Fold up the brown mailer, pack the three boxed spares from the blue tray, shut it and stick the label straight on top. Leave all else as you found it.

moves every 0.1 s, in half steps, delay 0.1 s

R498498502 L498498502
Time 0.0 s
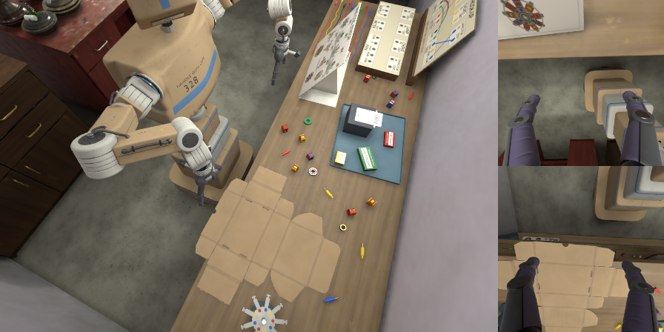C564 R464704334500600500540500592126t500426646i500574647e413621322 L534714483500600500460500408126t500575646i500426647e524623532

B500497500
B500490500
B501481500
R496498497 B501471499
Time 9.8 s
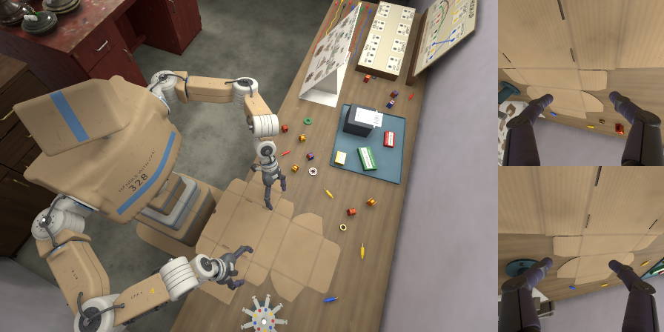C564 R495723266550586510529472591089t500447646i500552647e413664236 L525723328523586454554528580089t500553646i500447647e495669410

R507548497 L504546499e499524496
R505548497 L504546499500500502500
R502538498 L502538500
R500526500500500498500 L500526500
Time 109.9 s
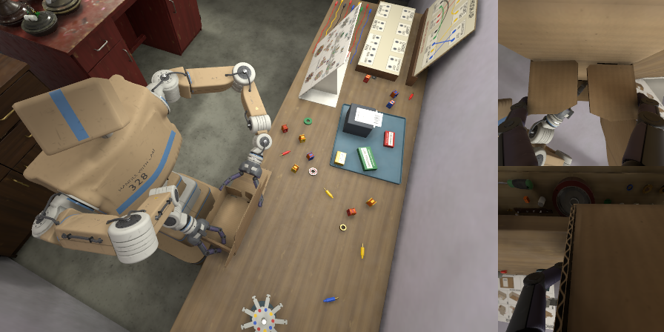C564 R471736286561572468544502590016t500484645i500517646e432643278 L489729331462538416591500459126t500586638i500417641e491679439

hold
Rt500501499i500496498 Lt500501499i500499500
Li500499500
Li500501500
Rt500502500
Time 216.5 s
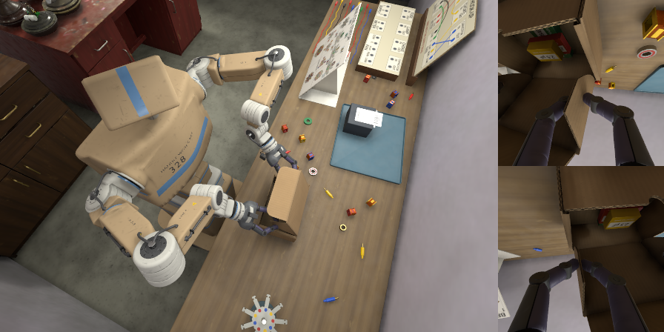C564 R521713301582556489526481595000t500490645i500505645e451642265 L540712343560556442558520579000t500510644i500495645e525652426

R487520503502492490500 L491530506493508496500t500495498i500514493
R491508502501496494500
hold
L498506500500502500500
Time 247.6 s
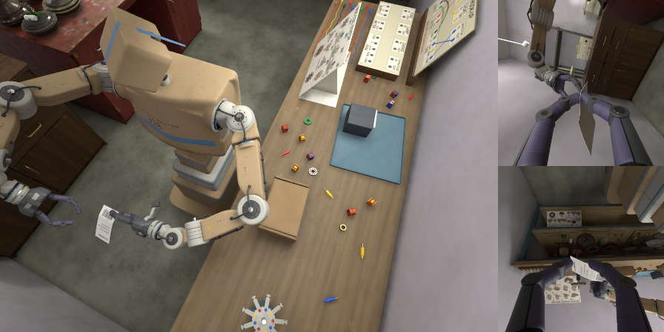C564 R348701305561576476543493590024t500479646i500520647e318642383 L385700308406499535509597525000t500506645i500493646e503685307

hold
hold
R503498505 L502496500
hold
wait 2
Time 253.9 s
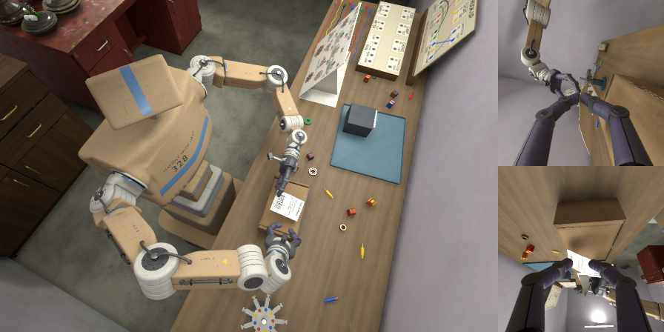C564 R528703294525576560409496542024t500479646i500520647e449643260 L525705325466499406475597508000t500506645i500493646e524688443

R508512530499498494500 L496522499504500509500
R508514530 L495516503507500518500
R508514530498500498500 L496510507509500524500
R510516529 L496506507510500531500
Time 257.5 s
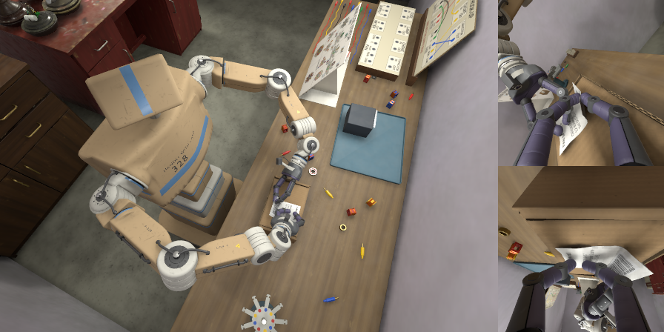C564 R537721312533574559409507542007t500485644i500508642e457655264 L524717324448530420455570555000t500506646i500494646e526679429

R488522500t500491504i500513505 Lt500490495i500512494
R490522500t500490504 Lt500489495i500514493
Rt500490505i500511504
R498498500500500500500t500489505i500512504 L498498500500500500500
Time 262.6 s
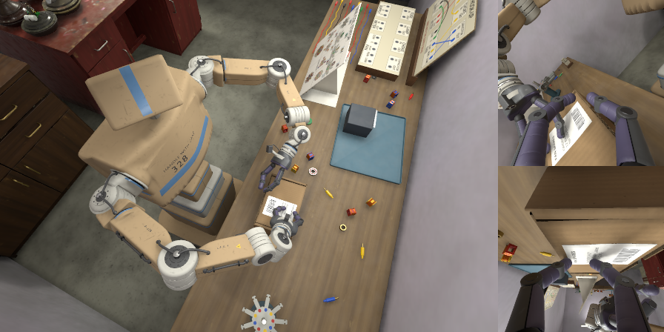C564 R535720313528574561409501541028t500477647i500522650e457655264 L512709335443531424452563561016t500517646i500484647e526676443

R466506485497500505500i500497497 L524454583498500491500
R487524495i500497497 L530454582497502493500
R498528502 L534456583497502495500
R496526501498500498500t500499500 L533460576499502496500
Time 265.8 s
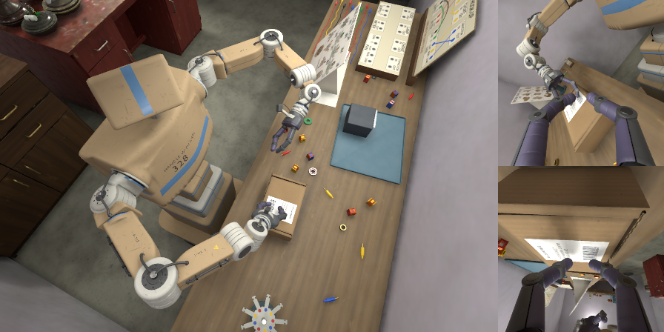C564 R521719316533575557409509541024t500479647i500520647e446653253 L524693365447533422457569559016t500517646i500484647e520665467

R498528498
R500524500499500504500
R501524496503502515500
R503516496504502521500i500502502
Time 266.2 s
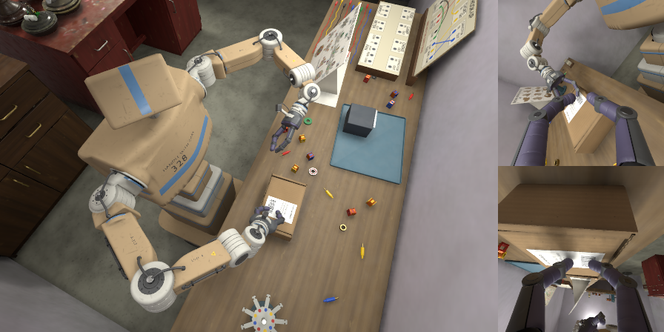C564 R520721314533574558409508541022t500480646i500519645e445654252 L523693365447533422457569558016t500517646i500484647e520664467

R499498496503502517500t500499500
R495482497t500497501i500501501
R493470496t500496501
R489458494t500498501i500499500e492472500
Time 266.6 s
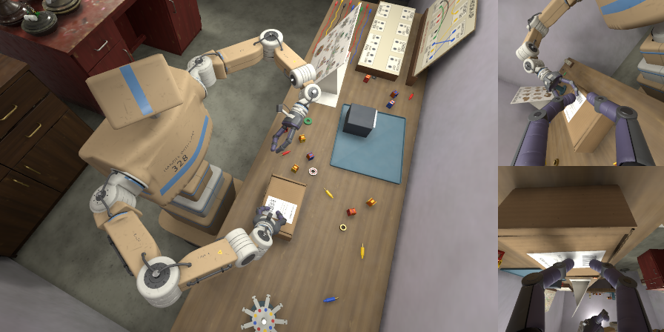C564 R520720313526576560409499541024t500480645i500521647e448653254 L524694365447533422457569559016t500517646i500484647e520665467

R480446479498500498500
R469436463t500501500
R458432448498500498500
R452430437
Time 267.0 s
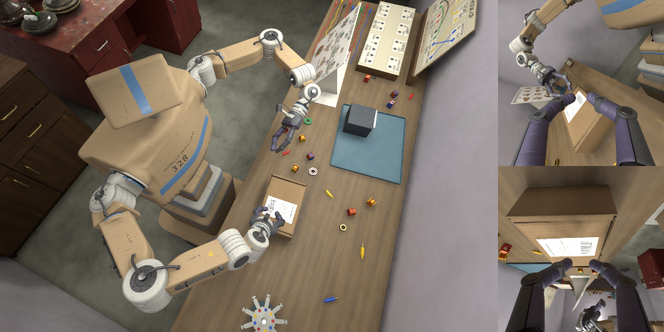C564 R517710310527576559409500542025t500479646i500520647e442647252 L523693365447533422457569558016t500517646i500484647e520664467

R448432434498498498500
R453436441499498496500
R463448453
R474466470
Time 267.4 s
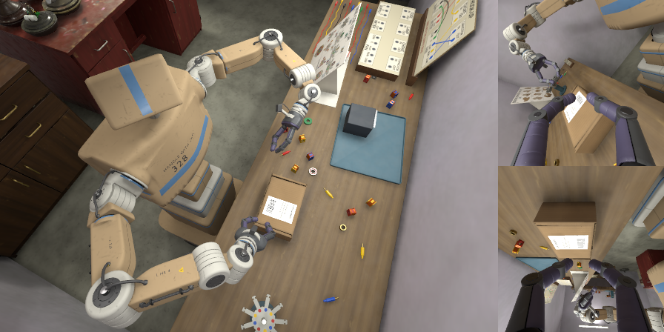C564 R507696297529576559409503542024t500479646i500520647e429641246 L523693365447533422457569558016t500517646i500484647e520664467

R487482485
hold
hold
hold
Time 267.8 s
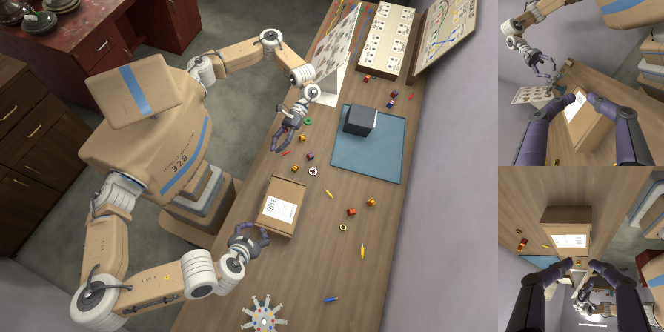C564 R504692292529576559409503541024t500479646i500520647e425639245 L523693365447533422457569559016t500517646i500484647e520664467

hold
hold
R498498502 L496496501
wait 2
R510510510502500502500 L496498501
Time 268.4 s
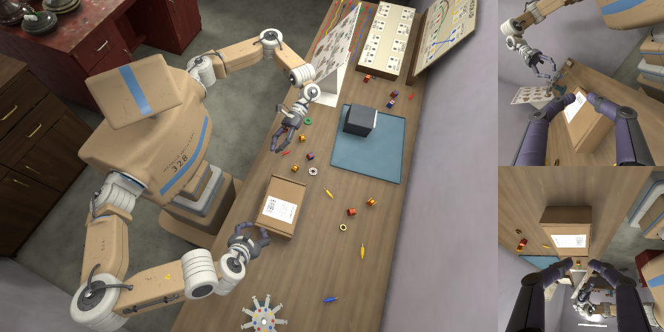C564 R504692292529576559409503541024t500479646i500520647e425639245 L523693365447533422457569559016t500517646i500484647e520664467

R525522519
R542538533503502507500
R555550542502504509500
R562558548504504509500
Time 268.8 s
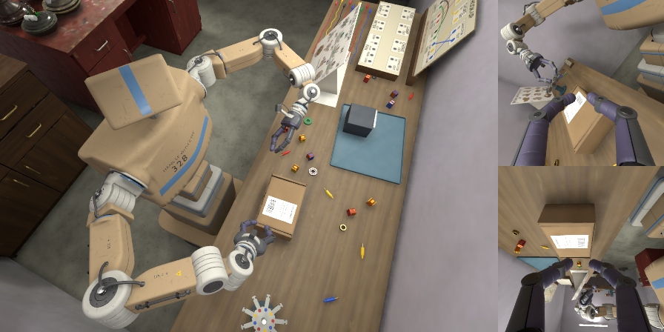C564 R509697296527576560409500542024t500479646i500520647e432641247 L523693365447533422457569559016t500517646i500484647e520664467

R563562550504504509500
R560560547505502507500
R555558542503502507500
R541550529501502504500
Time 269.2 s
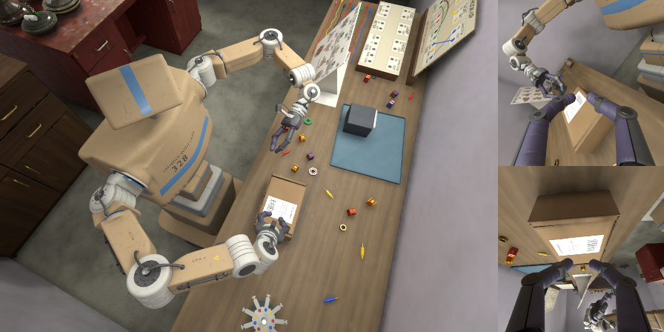C564 R522709306523576561410492543024t500479646i500520647e448648256 L523693365447533422457569559016t500517646i500484647e520664467

R525540517
R511532508
R504524503
R500516500
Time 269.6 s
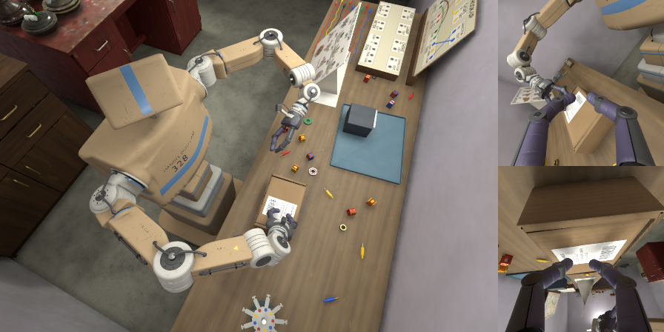C564 R529719311521576562410490543024t500479646i500520647e455653263 L523693365447533422457569559016t500517646i500484647e520664467

R496514499
Rt500498501
R494514499
Rt500497502
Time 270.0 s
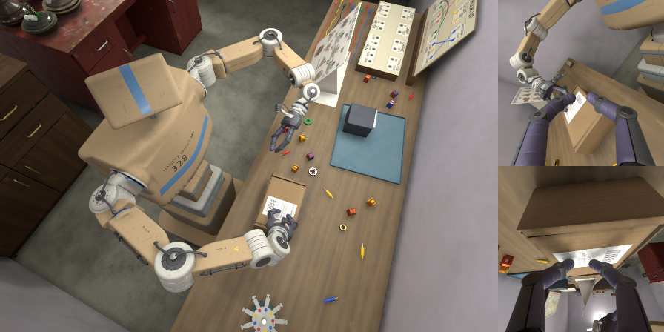C564 R530720310523575562410491544022t500482645i500520647e456655263 L523693365447533422457569558016t500517646i500484647e520664467

Rt500496502
Rt500495503
Rt500494503
Rt500493503
Rt500492503
R494512501t500486503i500505500
R494506501t500476502i500513500
R492496500t500473501
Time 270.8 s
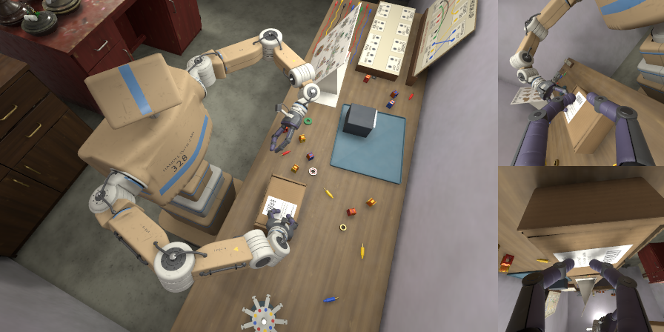C564 R530720310523575562410491543025t500481645i500522647e456655263 L523693365447533422457569558016t500517646i500484647e520664467

R491480494t500473501
R482462488t500480500
R464444476499500496500t500498500
R444434464498498491500t500510500e442456455
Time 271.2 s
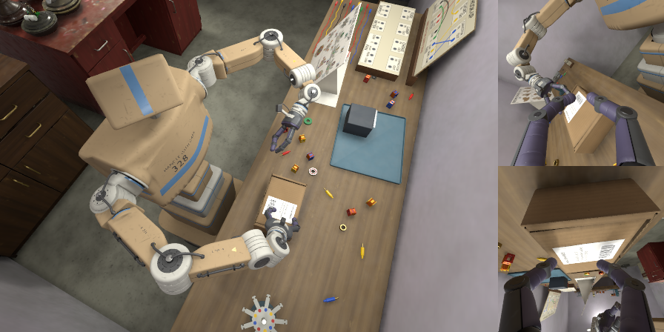C564 R528715309522576561411491544064t500453646i500533647e454652262 L523693365447533422457569559016t500517646i500484647e520664467

R432432455498498491500t500513500
R426430452498496491500t500509500
R429432450496496491500
R432436453495496493500
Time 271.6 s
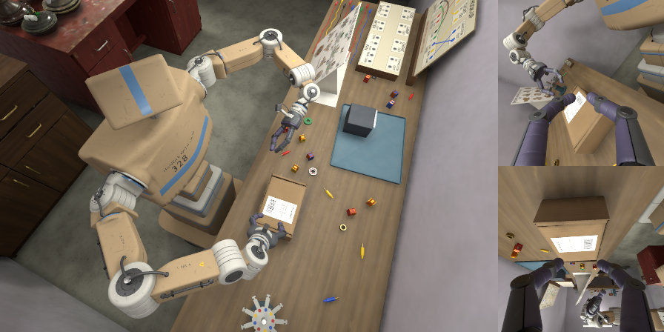C564 R514702300527575560410498543051t500465646i500533647e439644251 L523693365447533422457569558016t500517646i500484647e520665467

R444448464497498495500
R460462475499498496500
R478478487
R491490496
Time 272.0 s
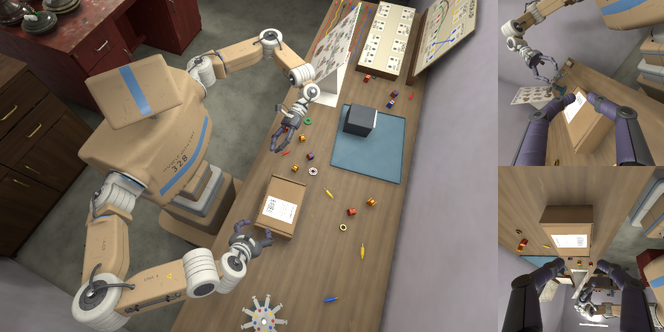C564 R505692293530575559409503542051t500466646i500533647e426640245 L523693365447533422457569559016t500517646i500484647e520665467

hold
hold
hold
R507508508500500502500
R521522519501500504500
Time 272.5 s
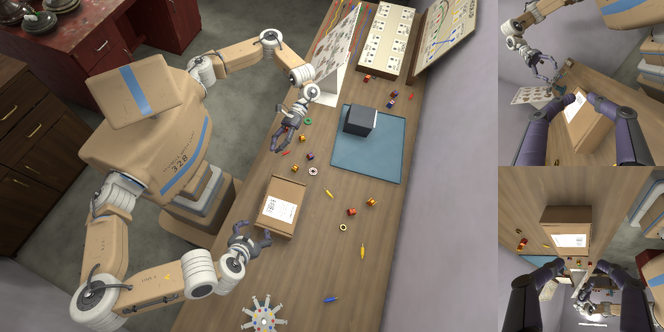C564 R504692293529575559409503541051t500466646i500533647e425639245 L523693365447533422457569559016t500517646i500484647e520664467

R538540532503502507500
R550550543504502509500
R557558549504502511500
R557560551504504511500
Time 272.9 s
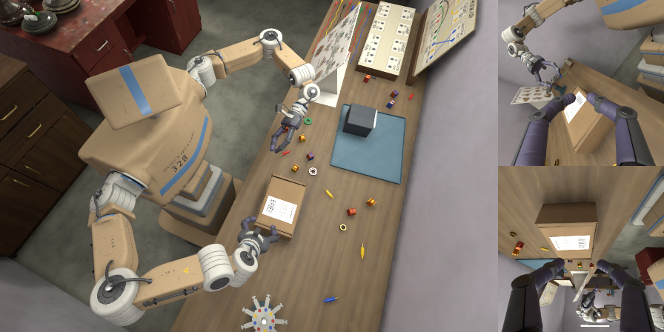C564 R511700298526576560409498542051t500466646i500533647e435642249 L523693365447533422457569559016t500517646i500484647e520664467

R554558546504504509500
R547554540505502507500
R535548530503502505500
R523542519
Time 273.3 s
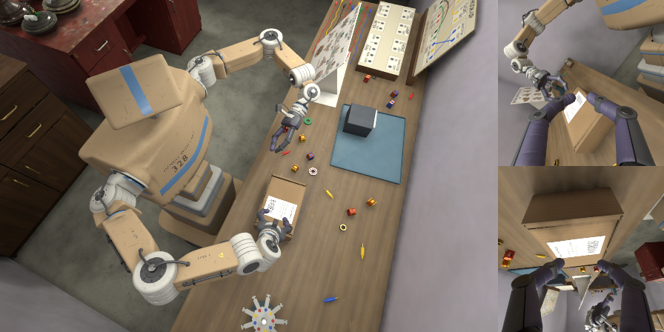C564 R523712308521576562410489543051t500466646i500533647e449649258 L523693365447533422457569559016t500517646i500484647e520664467

R511530506500502500500
R502522500
R498520500
R496516499
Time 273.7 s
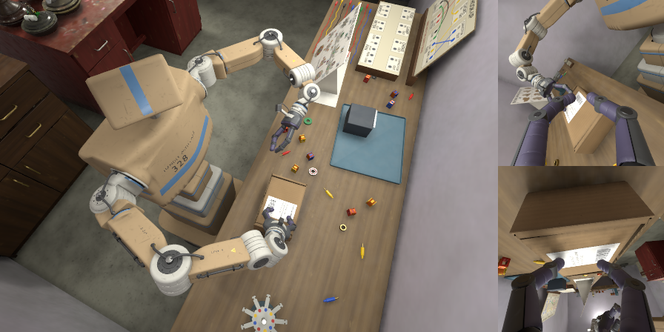C564 R527719310520576562411488543050t500466646i500533647e454653261 L523693365447533422457569559016t500517646i500484647e520664467

R494520501
R494524501
R494524501
Rt500496502
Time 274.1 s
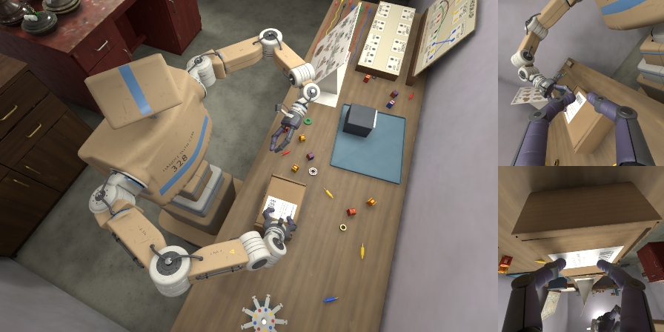C564 R527720310523575562410491544047t500469645i500533647e454654260 L523693365447533422457569558016t500517646i500484647e520664467

Rt500495502
hold
Rt500493503
Rt500492503
hold
Rt500491503
Rt500490503
R491518502
R491510502t500489503
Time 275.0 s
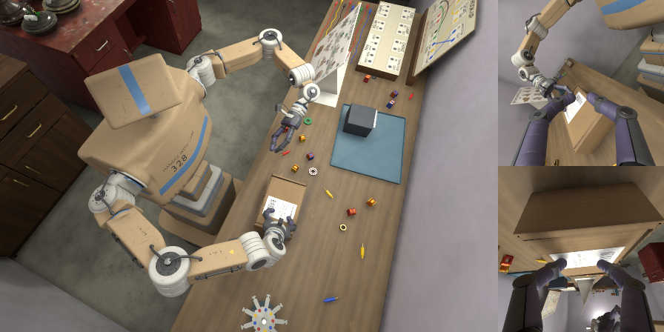C564 R527720310523575562410492544047t500470645i500533647e453654260 L523693365447533422457569559016t500517646i500484647e520665467

R491498502t500489502
R492482500t500489502
R485466493500500502500t500490501
R473450484t500499500
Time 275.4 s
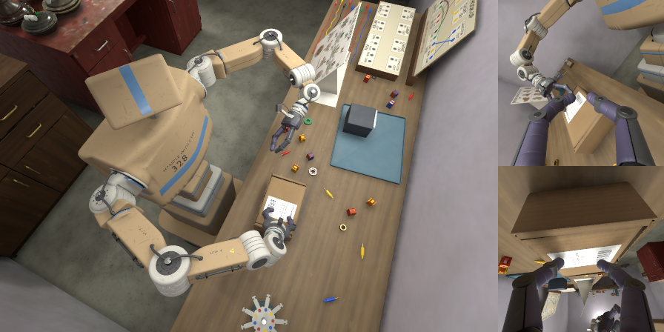C564 R527719310521576562411489544055t500462648i500533647e454653260 L523693365447533422457569559016t500517646i500484647e520665467

R457442473499498496500t500506499
R447438462498496491500t500508498e444458464
R440438455496496491500e435460460
R438438454496498491500e434468464
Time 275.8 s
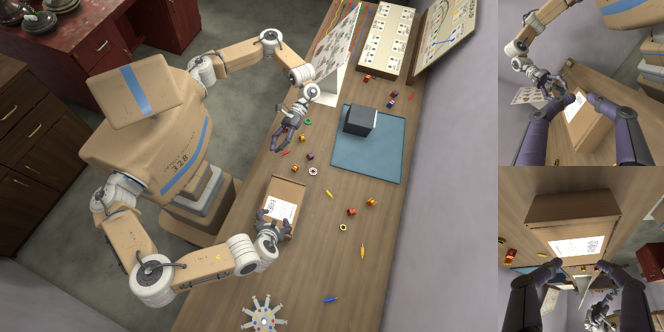C564 R520708305524576561410493543053t500464647i500533647e445646254 L523693365447533422457569558016t500517646i500484647e520664467

R442440455496498491500e435476468
R443442458496496491500e438476475
R456456468497496493500e454482484
R470468479499498496500
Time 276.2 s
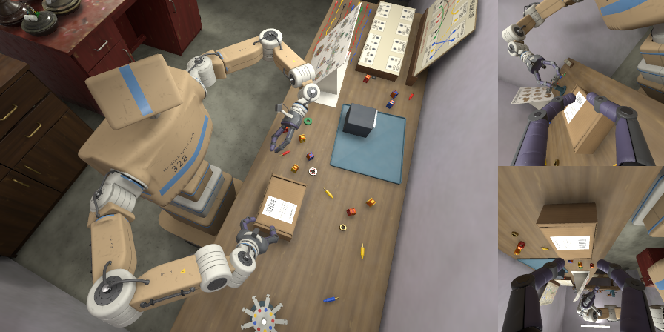C564 R508696295528576559409501542050t500466646i500533647e430640246 L523693365447533422457569559016t500517646i500484647e520665467

R484482490
hold
hold
hold
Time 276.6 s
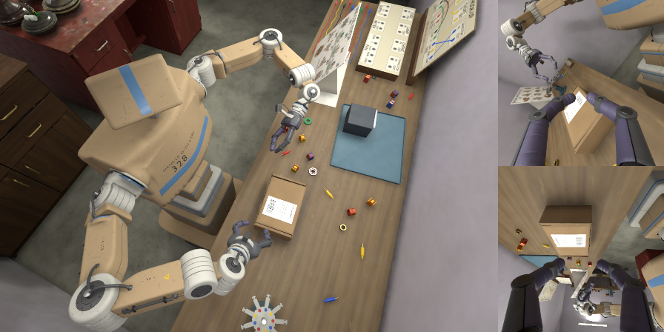C564 R504692292529575559409503541050t500466646i500533647e425639245 L523693365447533422457569559016t500517646i500484647e520664467

R490492498t500494500i500506500 L496490507t500506500i500494500
R480484496t500482500i500518500 L494482517t500517500i500482500
R467472493t500481500i500519500 L490468529t500528500i500471500
R457464493 L488460536t500530500i500469500
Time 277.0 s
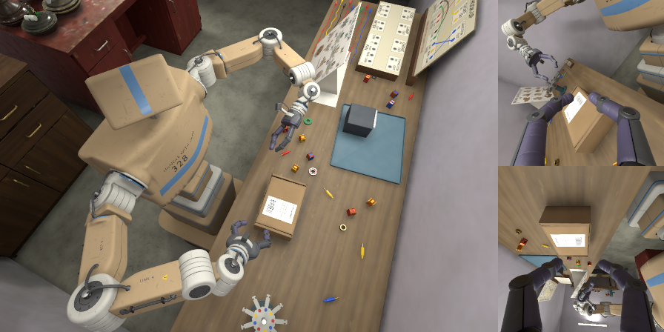C564 R503691292529575559409503541063t500459646i500539647e423638245 L523692367447533422457569559029t500524646i500478647e519664469

R453462492 L487454540
R458466493 L489458541t500510499
R471474494 L491466533
R480482496 L493476523
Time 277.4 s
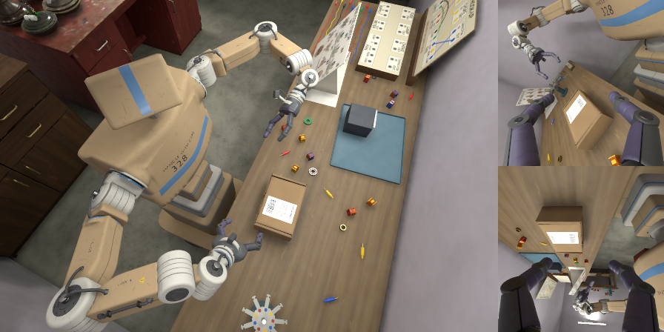C564 R494684290530575559409503542089t500447646i500552647e415637243 L521684374447533422457569558088t500553646i500449647e515661475

L496486511500502500500
hold
hold
hold
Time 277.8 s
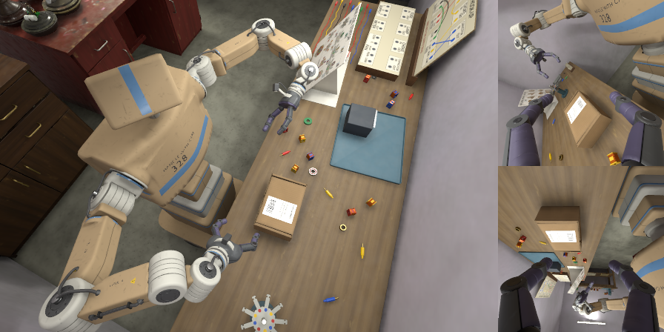C564 R492682290529575559409503541090t500446646i500553647e414636243 L520681377447533422458569559090t500554646i500448647e514660477

hold
hold
hold
hold
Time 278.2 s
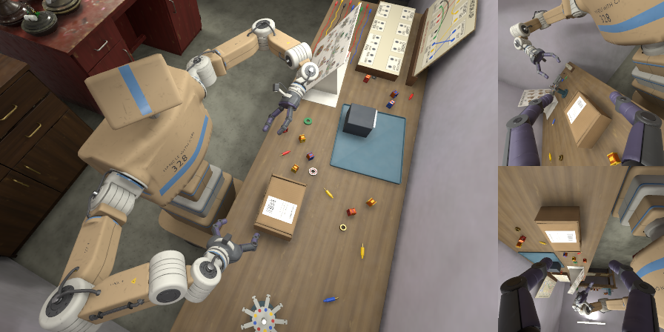C564 R492682290529575559409503541090t500446646i500553647e414636243 L520681377447533422458569559090t500554646i500448647e514660477

hold
hold
hold
hold
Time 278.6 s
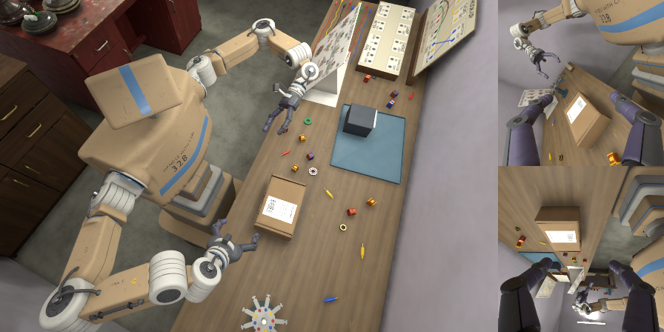C564 R492682290529575559409503541090t500446646i500553647e414636243 L520681377446533422458569559090t500554646i500448647e514660477

done
